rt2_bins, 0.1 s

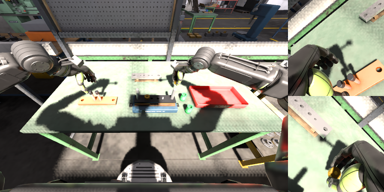R 555 -193 75, 0 0 -100, 99 17 -1, 21, tips 15 28 124, 21 63 125, 4 64 125, -13 58 121, -28 61 109. L 459 268 129, 0 -7 -100, -100 5 0, 66, tips 15 -6 124, 21 -87 126, 4 -87 125, -12 -88 122, -28 -89 109. Base. Head 0 48. Camera 100 1 448, 67 0 -74, 0 -100 0

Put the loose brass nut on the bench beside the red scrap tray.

0 132 121 117 128 128 124 240 128 128 128 128 128 128 128 128 128 128 128 128 128 128 128 128 128 128 128 128 128 81 128 128 128 128 128 128 128 128 128 128 128 128 128 128 128 128 128 128 128 128
